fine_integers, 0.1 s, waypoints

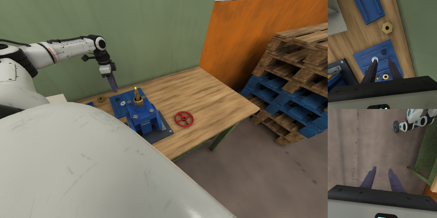R 382 -588 1128, 0 0 -100, 40 92 0, 45. L 357 646 894, -1 -1 -100, 56 83 -1, 38. Base. Head 40 49. Camera 130 50 1329, 50 43 -75, 64 -76 0
38155,-58781,112773,6429,30701,10,4544,35673,64614,89418,-9219,-29946,130,3758,0,0,0,7004,8501

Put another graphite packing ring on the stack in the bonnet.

38164,-58785,112769,6319,30754,100,4544,35233,66207,85518,-7519,-30472,23,3758,-33,2,2,6996,8501
